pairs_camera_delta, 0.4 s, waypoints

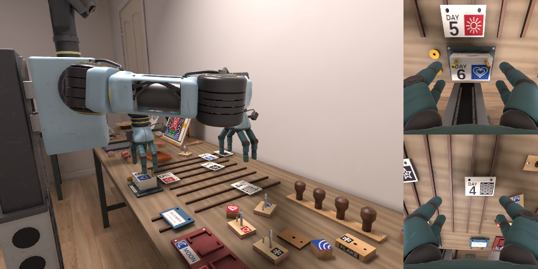R 116 59 777, 3 98 22, 59 16 -79, 94, tips 19 -55 131, 19 55 131, -19 55 131, -19 -55 131. L -195 101 816, 4 97 22, 51 17 -84, 94, tips 19 55 131, 19 -55 131, -19 -55 131, -19 55 131. Base. Camera 357, -4 -98 -22

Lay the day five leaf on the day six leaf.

R: position x=+0 y=+0 z=+0 rotation rx=-0.1 ry=+0.0 rz=+0.0 grip=+1 thumb thumb_x=+0 thumb_y=+0 thumb_z=+0 index index_x=+0 index_y=+0 index_z=+0 middle middle_x=+0 middle_y=-1 middle_z=+0 ring ring_x=+0 ring_y=+0 ring_z=+0 | L: position x=+61 y=-11 z=+51 rotation rx=+0.1 ry=-0.1 rz=+0.1 grip=+1 thumb thumb_x=+0 thumb_y=+0 thumb_z=+0 index index_x=+0 index_y=+0 index_z=+0 middle middle_x=+0 middle_y=+0 middle_z=+0 ring ring_x=+0 ring_y=+0 ring_z=+0 | base forward=+0 left=+0 turn_left=+0.0
